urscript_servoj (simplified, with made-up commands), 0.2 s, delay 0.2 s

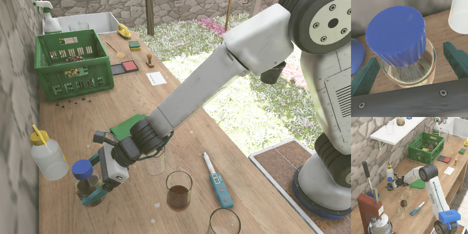R joints 26 28 113 127 23 38, 906 -285 950, 82 -7 -56, -8 -100 0, 100. Camera 841 134 1486, -33 -69 -64, -91 42 2
servoj([0.4588, 0.4854, 1.9651, 2.2181, 0.3932, 0.6589])
rq_move(23)

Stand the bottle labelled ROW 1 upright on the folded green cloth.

servoj([0.4553, 0.5098, 1.9525, 2.2503, 0.3993, 0.6270])
